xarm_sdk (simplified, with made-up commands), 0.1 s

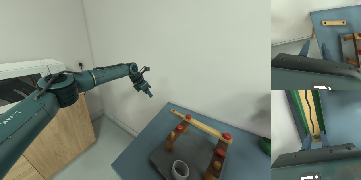R 448 -625 90, -9 -13 -99, -86 52 1, 29. L 657 -33 177, 28 -50 -82, -87 -49 0, 40. Base. Camera 121 7 475, 89 7 -45, 8 -100 0
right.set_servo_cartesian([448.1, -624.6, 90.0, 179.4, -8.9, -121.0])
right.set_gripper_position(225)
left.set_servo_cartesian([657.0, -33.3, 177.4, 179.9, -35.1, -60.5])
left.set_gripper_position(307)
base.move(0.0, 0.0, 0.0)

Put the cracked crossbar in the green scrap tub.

right.set_servo_cartesian([448.6, -632.6, 71.9, 180.2, -9.4, -120.0])
right.set_gripper_position(10)
base.move(-0.1, 0.0, 0.0)
